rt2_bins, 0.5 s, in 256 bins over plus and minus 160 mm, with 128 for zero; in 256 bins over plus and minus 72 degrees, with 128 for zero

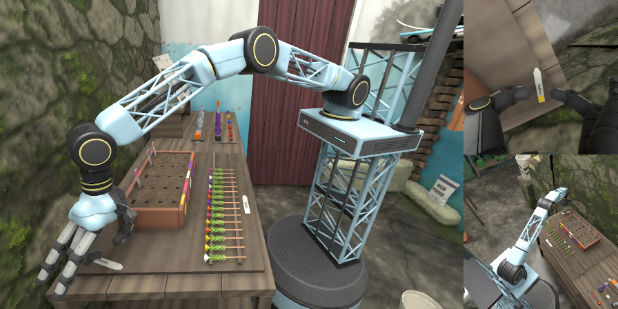R 950 270 70, 6 6 -100, 73 68 8, 32, tips 0 -29 158, 30 124 157, 0 26 160, -30 124 157. Camera 812 753 553, -31 -84 -44, -94 33 4

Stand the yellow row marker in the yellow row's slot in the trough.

0 128 130 113 122 133 144 201 128 128 128 128 128 128 128 128 128 128 128 128
